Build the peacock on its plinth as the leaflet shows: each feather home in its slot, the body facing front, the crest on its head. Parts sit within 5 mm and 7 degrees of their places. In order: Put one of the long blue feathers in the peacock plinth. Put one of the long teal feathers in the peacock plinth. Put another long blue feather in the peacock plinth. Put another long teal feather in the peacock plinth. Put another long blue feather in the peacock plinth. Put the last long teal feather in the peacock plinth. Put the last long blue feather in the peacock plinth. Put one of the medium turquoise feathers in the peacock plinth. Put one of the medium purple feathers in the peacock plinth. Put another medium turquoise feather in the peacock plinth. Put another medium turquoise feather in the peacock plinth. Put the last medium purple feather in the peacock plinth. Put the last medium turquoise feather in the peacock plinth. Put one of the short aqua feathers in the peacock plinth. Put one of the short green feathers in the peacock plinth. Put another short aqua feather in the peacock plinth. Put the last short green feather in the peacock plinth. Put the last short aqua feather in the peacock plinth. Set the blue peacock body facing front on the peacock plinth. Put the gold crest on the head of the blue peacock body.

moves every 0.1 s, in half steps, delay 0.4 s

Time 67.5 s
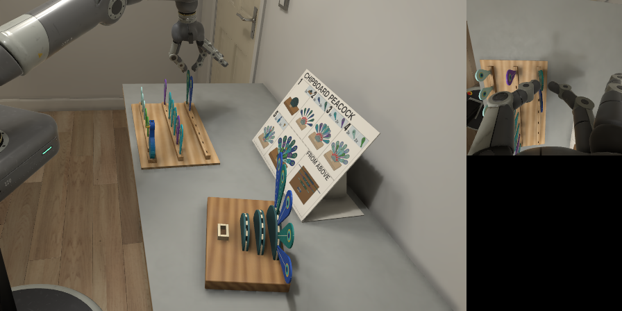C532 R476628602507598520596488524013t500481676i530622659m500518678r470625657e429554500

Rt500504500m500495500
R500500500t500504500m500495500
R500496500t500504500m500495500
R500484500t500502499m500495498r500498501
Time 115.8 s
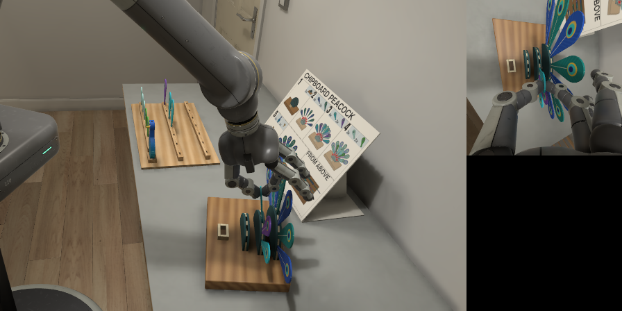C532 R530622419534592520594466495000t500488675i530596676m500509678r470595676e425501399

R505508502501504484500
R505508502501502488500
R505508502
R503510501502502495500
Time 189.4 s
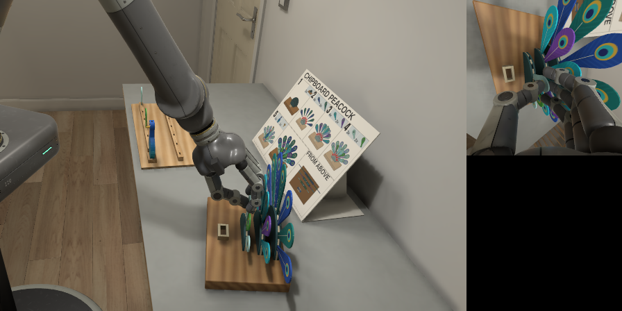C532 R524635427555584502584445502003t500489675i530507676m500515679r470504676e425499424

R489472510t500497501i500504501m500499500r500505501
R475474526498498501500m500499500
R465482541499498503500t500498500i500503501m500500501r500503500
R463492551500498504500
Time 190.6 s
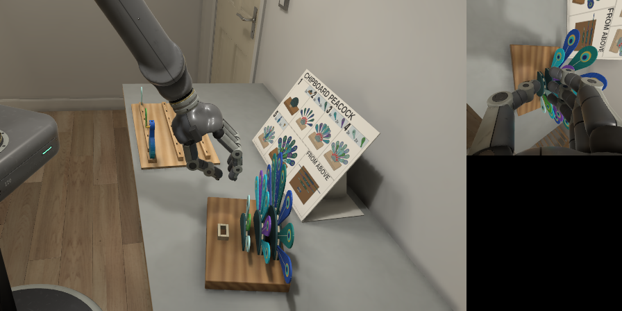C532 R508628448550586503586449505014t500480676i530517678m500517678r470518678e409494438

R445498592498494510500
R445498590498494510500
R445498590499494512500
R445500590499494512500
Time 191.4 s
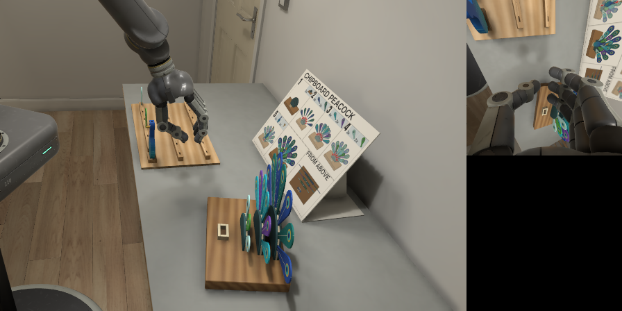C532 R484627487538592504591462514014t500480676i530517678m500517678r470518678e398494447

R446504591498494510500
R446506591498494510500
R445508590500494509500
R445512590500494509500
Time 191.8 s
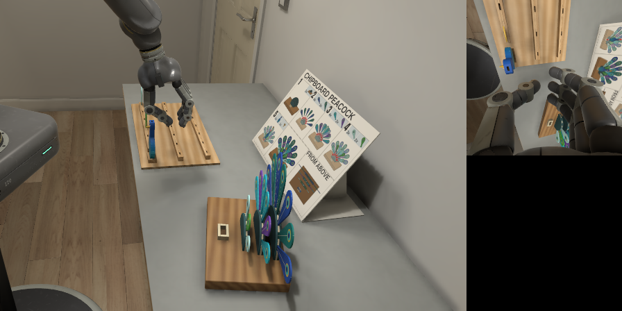C532 R472628507530595504593469519014t500480676i530517678m500517678r470518678e397496454

R447516589500494509500
R450520585500496509500
R453526579501496506500
R460530566500496504500
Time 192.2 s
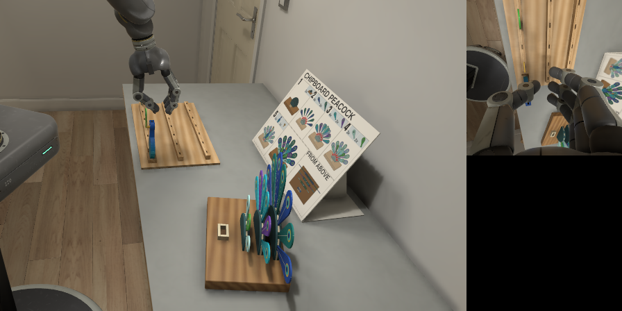C532 R459630528524597504594476523014t500480676i530517678m500518678r470518678e397500464

R471530547
R483526527
R493518513503500501500
R499508503
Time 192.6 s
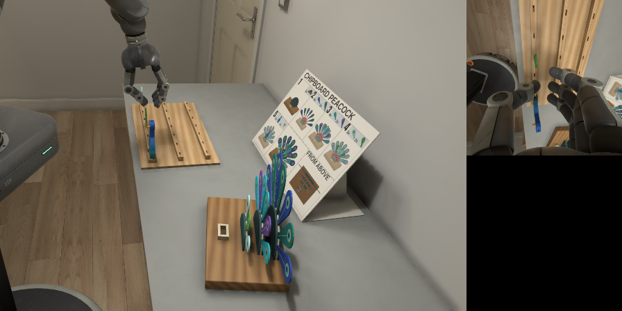C532 R449636545519598504595481526014t500480676i530517678m500518678r470518678e397507475

hold
hold
hold
R501512502
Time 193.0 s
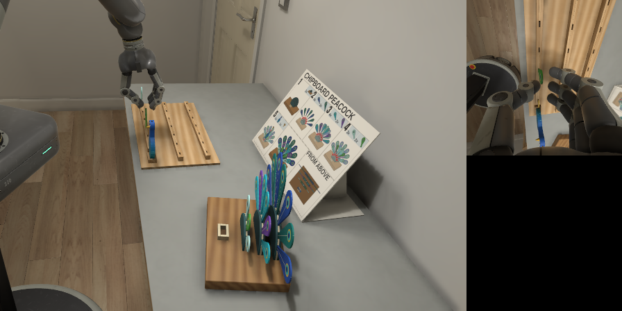C532 R447640549518598504595482526014t500480676i530517678m500518678r470518678e397509479

R499526503
R499532503
R500528500t500504500i500496500m500497500r500497500
R500516500i500495500m500496500r500496500
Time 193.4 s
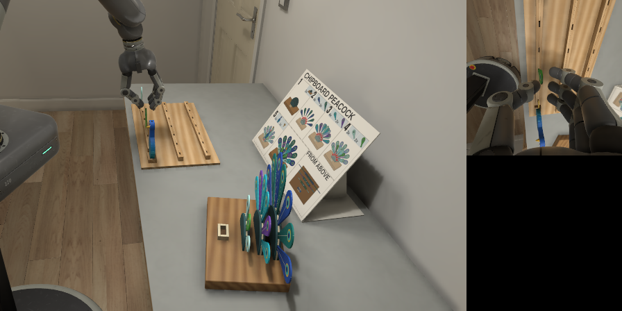C532 R447641549518598505595482526014t500480676i530517678m500518678r470518678e397510479

R499508498t500504500i500495500
R499504498t500504500i500495500m500496500r500496500
Rt500504500i500495500m500496500r500496500
Rt500504500i500495500m500496500r500496500
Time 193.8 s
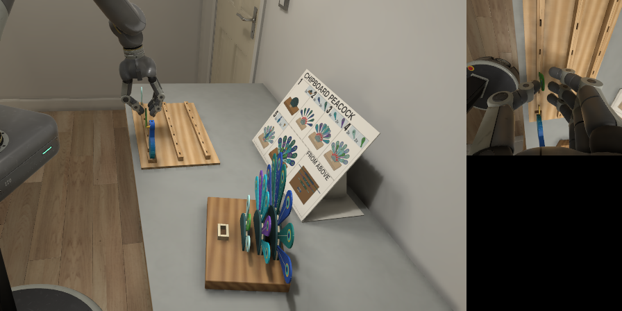C532 R447647549518598505595482526010t500483676i530515678m500516678r470516678e398512482

R500496500t500504500i500496500m500496500r500496500
R500484500t500499500m500501500r500496500
R501470497t500501500m500499500r500501500
R506460490t500505498i500498499m500497499r500499499
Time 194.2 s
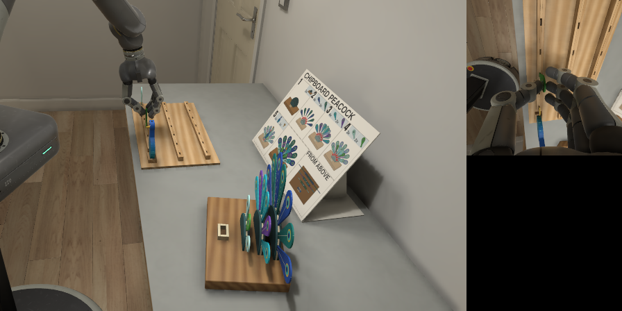C532 R447647549518598505595482526002t500487676i530509678m500512678r470512678e398513482

R516456478497500499500t500509496i500496498m500495498r500498498e491480475
R532462454495502498500t500509496m500495498
R546470433494502497500i500497499m500494498r500497499
R557478420491504496500i500498499
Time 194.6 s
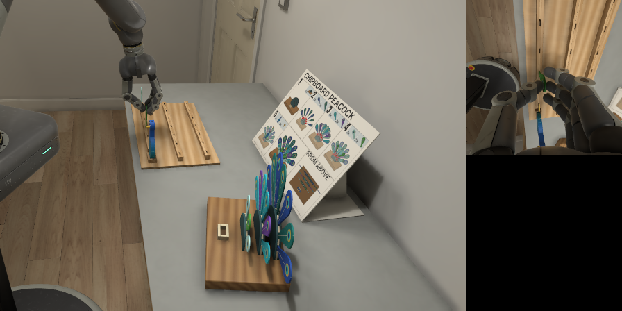C532 R447641549518598505595481526001t500487676i530507678m500511678r470510678e398510479

R560482416490504494500m500493497
R560486416490504494500
R560488416487504493500
R560490416486506491500
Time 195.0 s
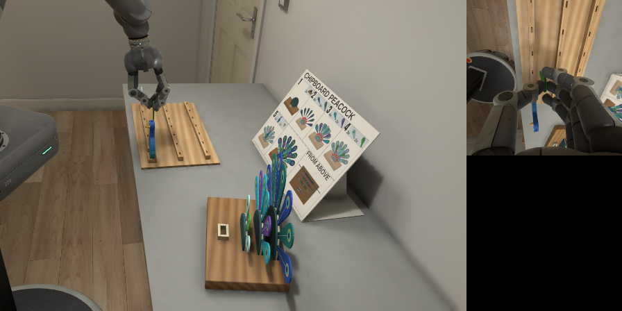C532 R457634535520598500595480525000t500490675i530503676m500512678r470506676e398505472

R558492417486506491500t500506498
R559492415486506491500
R562492416486506491500
R560494416485506492500
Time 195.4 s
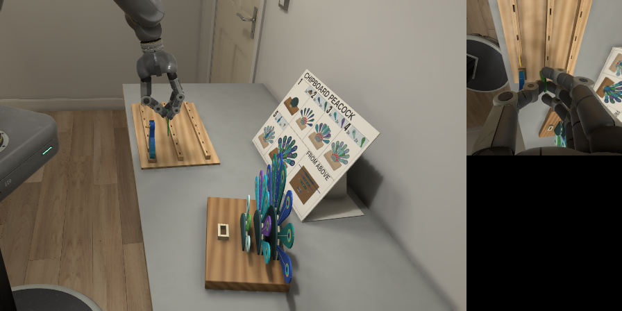C532 R470632516525596492594477524000t500490675i530503676m500512678r470506676e400502467

R558494417485506492500
R560494416486504491500
R560494416486504491500
R559496415486506491500e513508511
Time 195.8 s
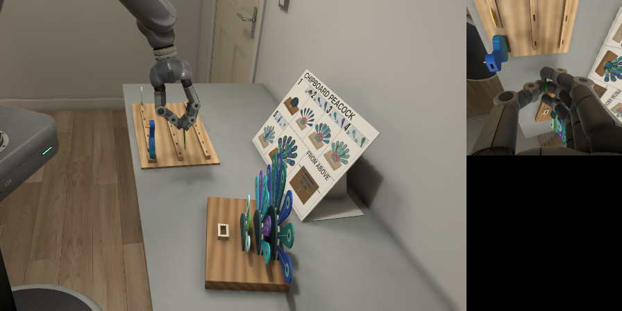C532 R483630497530593481594474522000t500490675i530503676m500512678r470506676e402502465

R560496416486506491500m500491497
R560496416488504490500
R560496416489504492500
R558498417490504494500
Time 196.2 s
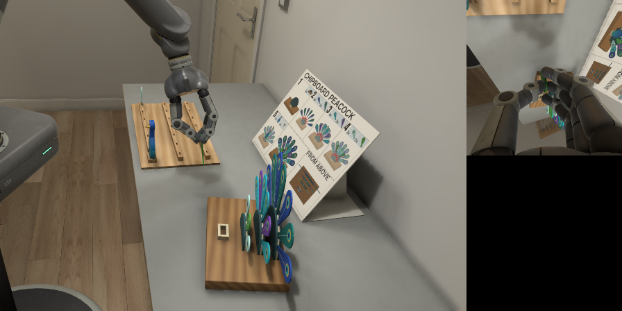C532 R495629480534590472593472522000t500490675i530503676m500512678r470506676e405502464

R556500421490504494500
R549502429493502495500
R539506441495500496500
R528510458498500496500
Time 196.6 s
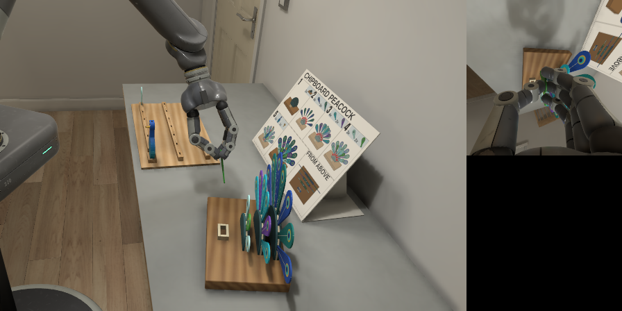C532 R510628459537584462593468521000t500490675i530503676m500512678r470506676e412505466

R516510476
R507506487
R503502496499500498500
hold
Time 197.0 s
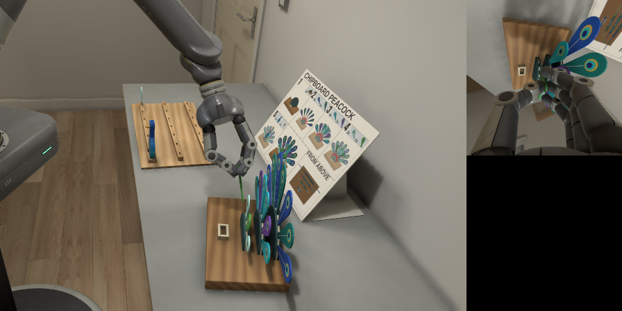C532 R519629446539582458592467521000t500490675i530503676m500512678r470506676e418508466

hold
R497502499
R496506497
R497508495
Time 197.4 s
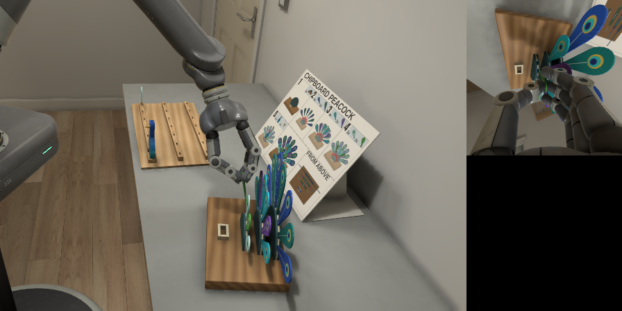C532 R520630444540581458592466521000t500490675i530503676m500512678r470506676e419509467

R499510494501500502500
R499510494
R500508496
R500508496
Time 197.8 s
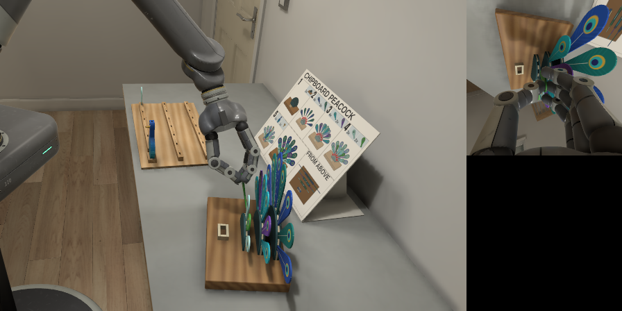C532 R520631444540581458592466521000t500490675i530503676m500512678r470506676e419509467

R502508495500502500500
R502506495
R504504498499500498500
R504502500500496496500
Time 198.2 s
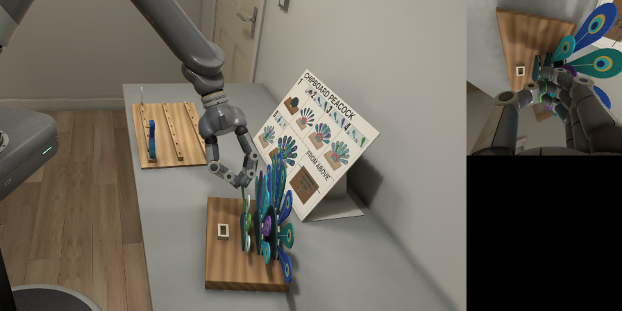C532 R520633443539582458592467521000t500490675i530503676m500512678r470506676e420510467

R506502499500494491500
R507502496500494487500
R505506497501492484500
R504508498501492484500
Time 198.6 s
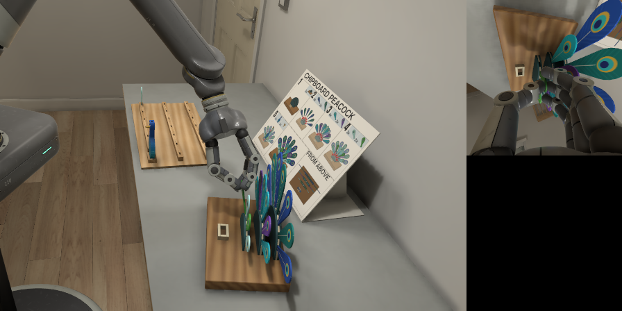C532 R521635442541581458591465521000t500490675i530503676m500512678r470506676e421511469

R504508495500492487500t500505498m500490496r500499500
R504508495502494490500
R504508495501496493500
R503508494
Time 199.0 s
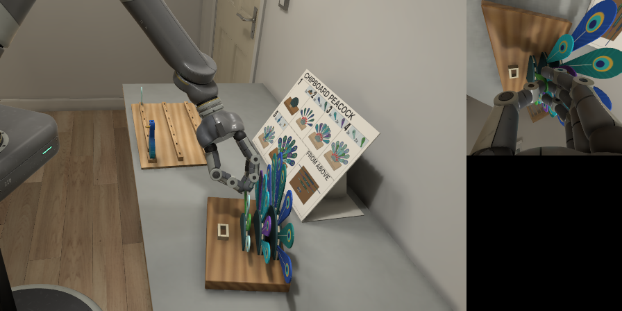C532 R522636442551576461586456526000t500490675i530503676m500513679r470506676e417513476

R503506496
hold
Ri500499500m500488495
hold
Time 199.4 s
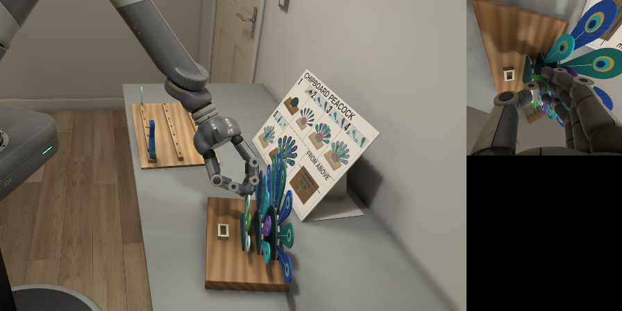C532 R523637441556574463583451528000t500490675i530503676m500513679r470505676e415517481

Rt500504499m500490496
R500500500t500502499m500496498
Rt500499500i500501500m500501500r500501500
R497500499t500498500i500503500m500502500r500502500
Rt500496500i500505500m500503500r500504500
R497500499t500495500i500506500m500503499r500505500
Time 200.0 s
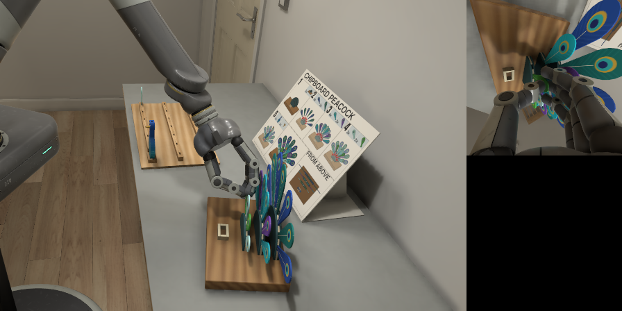C532 R523638440556574462583451528000t500490675i530502676m500514679r470505676e415518482

R497500499t500493500i500510501m500504499r500507501
R497490506i500509502m500501499r500507502
R496478514t500496501i500508502m500499500r500506502
R485472531m500498500
R471476547501500502500t500498501i500504501m500499500r500503501
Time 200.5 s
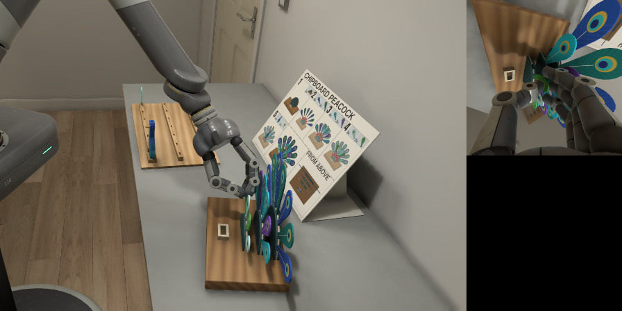C532 R523638440556574463582451528007t500486675i530507676m500517679r470509676e415518482

R458482570505498504500
R449488583505498506500r500502500
R445492590505500506500m500501500
R446496591505500506500
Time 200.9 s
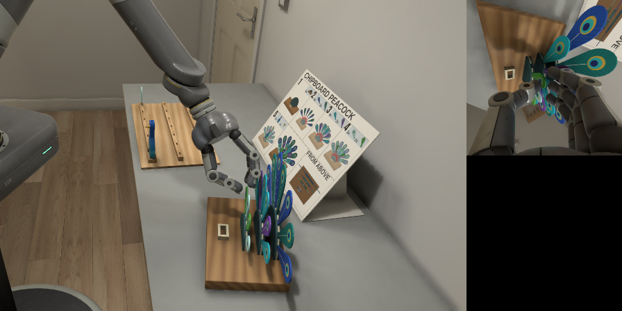C532 R520633446556574463582451528012t500482676i530515678m500517679r470515678e409513479

R446498591506498508500
R446498591507498510500
R446498591507498510500
R446500591507496510500
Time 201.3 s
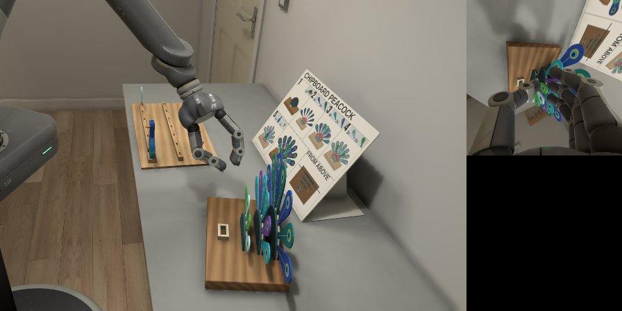C532 R510631462554577466584453528013t500481676i530517678m500517678r470517678e402509477

R446502591508496511500
R446502591510498511500
R448502591510498511500
R446502591510496511500
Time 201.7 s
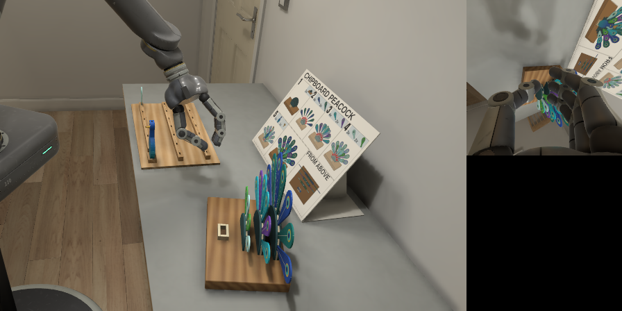C532 R497630485550582472586457527014t500481676i530517678m500518679r470518678e396506475

R448502591511496512500
R448502591511498512500
R448502591508498511500
R448502591510496511500
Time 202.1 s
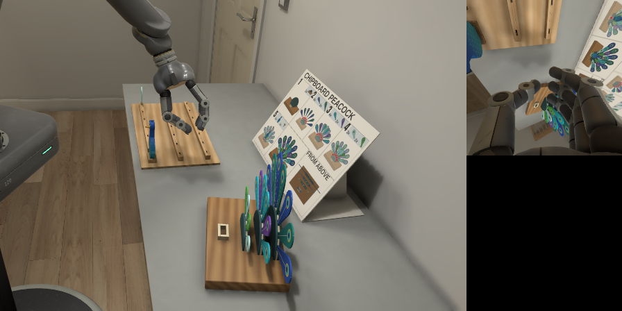C532 R485631506544587479589462526014t500481676i530517678m500518679r470518678e394506475

R448504591510496511500
R448504591510496511500
R446504591510496511500
R447504589510498511500
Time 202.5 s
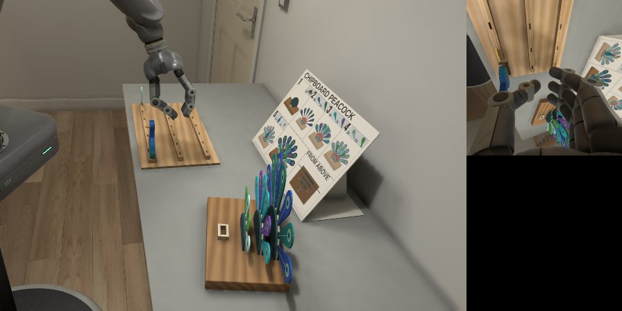C532 R474631524537591485591467525014t500481676i530517678m500518679r470518678e394508478

R448504591510498511500
R448506591509496509500
R446506591509496509500
R446506591509498509500e492536536
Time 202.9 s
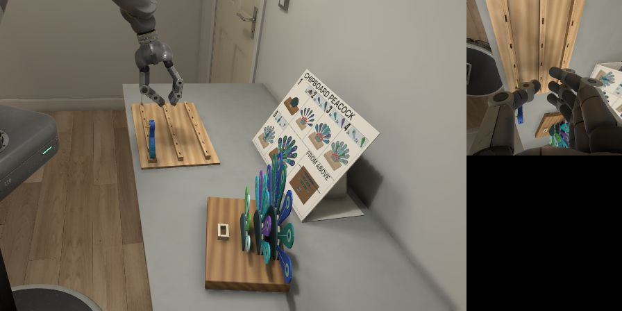C532 R461632547530595493593473526014t500481676i530517678m500518679r470518678e394513484

R448508591508498507500
R449512588505498506500
R455514578505498506500
R462516565
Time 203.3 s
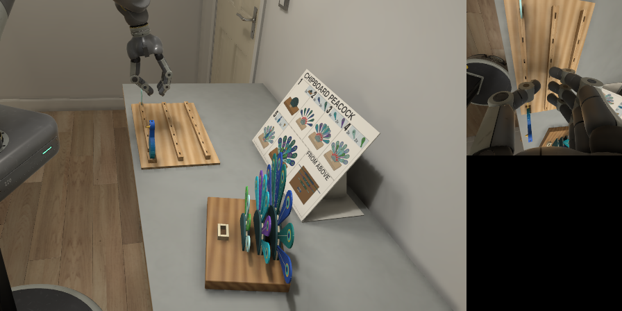C532 R449634567523597500594478526014t500481676i530517678m500518679r470518678e393520492

R473516543504500503500
R484518526
R497512511
R499504503503498501500
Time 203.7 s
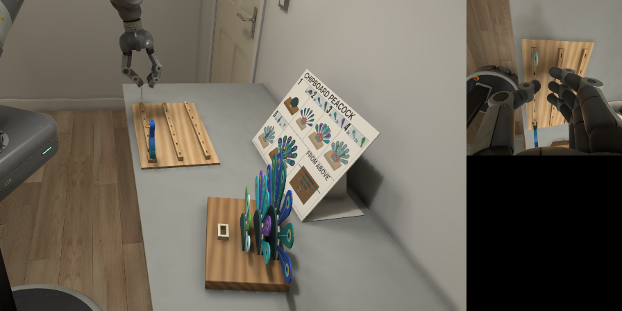C532 R438637586519598503595481526014t500481676i530517678m500518679r470518678e392531500

hold
hold
R502514499
R502528499
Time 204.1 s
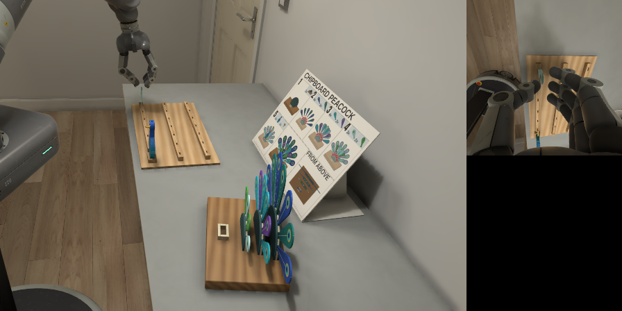C532 R435640591518598504595482526014t500481676i530517678m500518679r470518678e392534502

R502532499499500503500
R502528499t500505500i500496500m500495500r500496500
R502520499i500495500m500494500r500495500
R500508500t500505500i500495500m500494500
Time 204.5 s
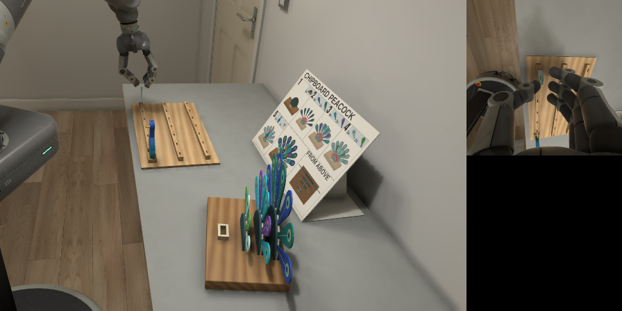C532 R435642591518598505595482527014t500481676i530517678m500518679r470518678e392535503

R500502500t500505500i500494500m500494500r500495500
Rt500505500i500495500m500494500r500495500
Rt500505500i500494500m500495499r500495500
R499496498t500501500i500499500m500498499r500499500
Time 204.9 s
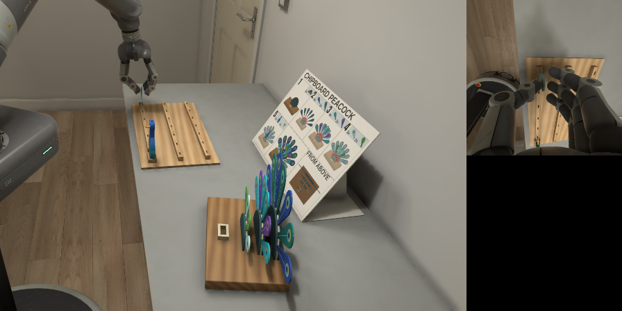C532 R435647591516599504595483527006t500484676i530514678m500514679r470514678e393537504

R499482498t500504498i500499499m500496498r500499499
R501468497t500508496i500498498m500494497r500498498
R508460489t500509495i500497498m500492497r500497498
R517462473497502499500
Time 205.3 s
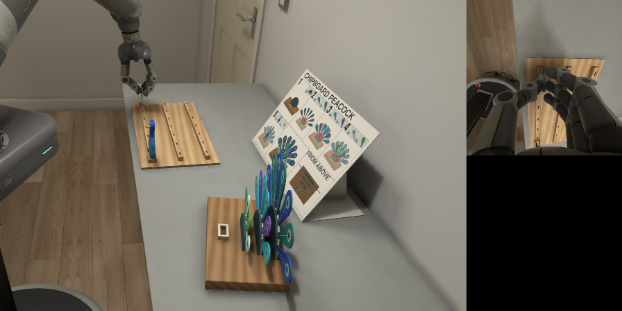C532 R435647591516599505595483527000t500488677i530508678m500511679r470509678e393537504

R534470448492502497500t500508496i500497499m500491496r500498499
R547480426489502497500t500508497
R555488415486502496500r500499500
R559492410484502495500
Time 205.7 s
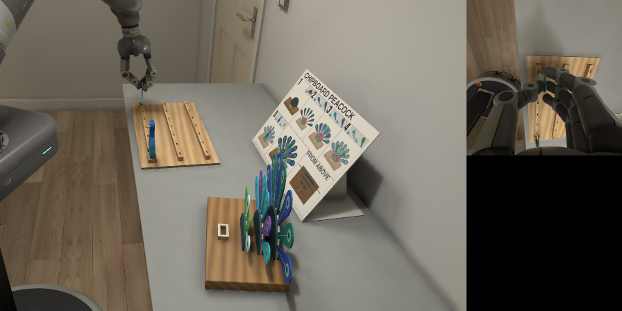C532 R436640589517599505595483527000t500489675i530506677m500511679r470507676e393532501

R559496410481502494500
R557498411480502492500
R557500411480502492500
R559502410477502492500
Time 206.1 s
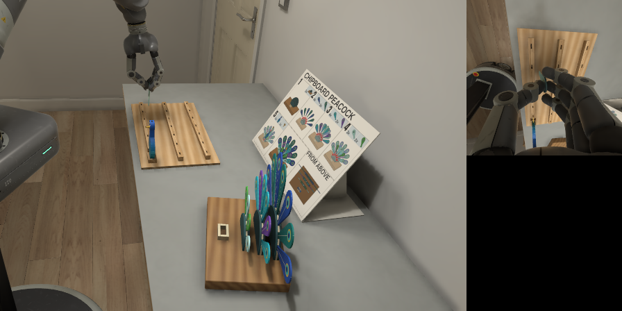C532 R447636573519598496595482527000t500490675i530504676m500511679r470506676e395524495

R559502410477504492500
R557502411477504492500
R557502411475502491500
R557504411475502491500e502514512
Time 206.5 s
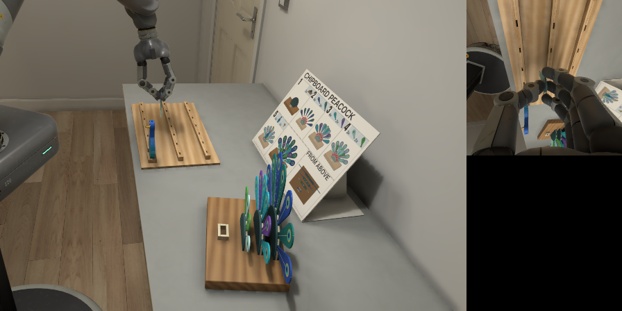C532 R460636553524595482594481528000t500490675i530504676m500511679r470506676e397521492

R559504410475504491500
R557504411475504491500
R559506410477502490500
R559506410477502490500
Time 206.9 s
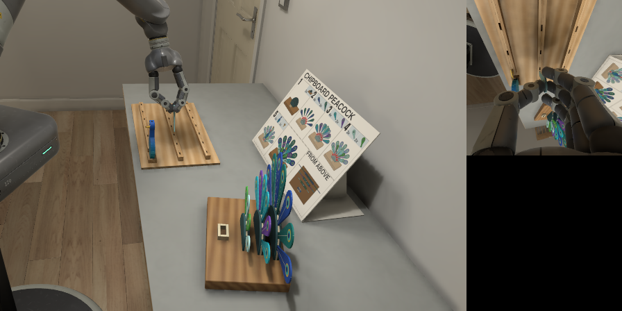C532 R473636532530589466593480530000t500490675i530504676m500511679r470506676e399522492

R557506411477504490500
R557506411477502492500
R557506411477502492500
R556506409479502491500
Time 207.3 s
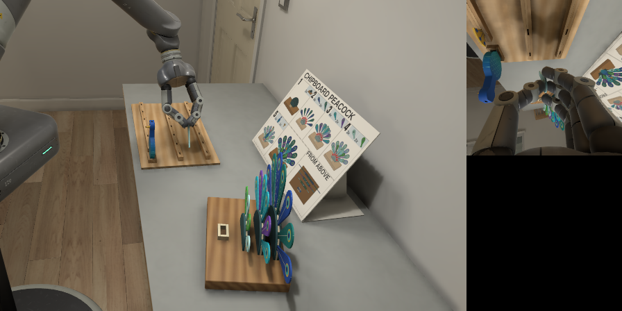C532 R486637512534579450593479531000t500490675i530504676m500511679r470506676e402526494

R557508411480502492500
R557508411483502493500
R556508409485502492500t500506497m500489496
R553508411486500494500
